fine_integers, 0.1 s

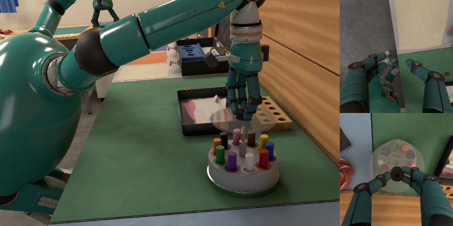R 294 -705 165, 0 0 -100, 40 92 0, 20, tips 0 -19 145, 12 18 146, -12 18 146. L 426 245 232, 1 0 -100, 71 -71 0, 42, tips 0 30 146, 12 -29 147, -12 -29 146. Base. Camera -164 -1115 433, 51 76 -40, 81 -58 -7
29441,-70515,16526,6438,30742,31,1997,0,-1889,14492,1152,1830,14631,-1152,1806,14641,42611,24461,23241,-29010,-12044,-148,4189,0,3001,14553,1152,-2898,14670,-1151,-2897,14646,0,0,0

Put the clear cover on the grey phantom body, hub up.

29402,-70608,16426,6445,30738,22,502,0,-474,13953,1152,636,14230,-1151,625,14242,42610,24462,23240,-29011,-12043,-148,4200,0,3016,14552,1151,-2932,14666,-1151,-2902,14642,4,6,-1
